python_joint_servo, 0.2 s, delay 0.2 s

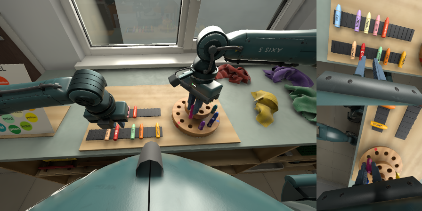R joints 102 42 -96 118 -76 89 -45, 366 -139 148, -9 -1 -100, 86 50 -8, 14. L joints 78 44 -81 134 73 -95 86, 347 130 97, 19 -2 -98, -2 -100 2, 22. Torso joints 281. Base. Head -3 49. Camera 107 -4 466, 66 -3 -75, -5 -100 0
right.servo_j([1.788, 0.735, -1.683, 2.061, -1.332, 1.556, -0.781])
right.gripper.move(0.014)
left.servo_j([1.368, 0.777, -1.419, 2.339, 1.282, -1.651, 1.508])
left.gripper.move(0.022)
torso.move(0.281)
base.move(0.000, 0.000, 0.000)
head.move(-0.051, 0.850)

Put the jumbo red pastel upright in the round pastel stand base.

right.servo_j([1.739, 0.810, -1.712, 2.187, -1.488, 1.482, -0.866])
right.gripper.move(0.009)
left.servo_j([1.297, 0.845, -1.436, 2.242, 1.385, -1.622, 1.385])
